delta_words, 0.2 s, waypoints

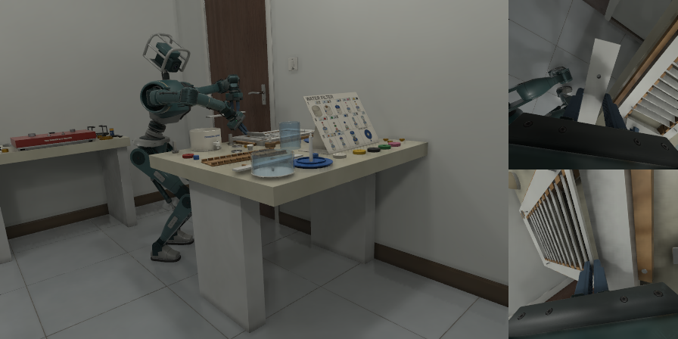R -65 253 2141, 54 75 38, -58 66 -48, 5. L -134 143 2387, 0 100 0, 82 0 -57, 35. Base. Camera 1055, -1 22 97, 100 6 0

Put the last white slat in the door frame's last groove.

R right 2 down 3 away 2 tipaway 0 close 5 L right 0 tipaway 0 close 35 B500500500
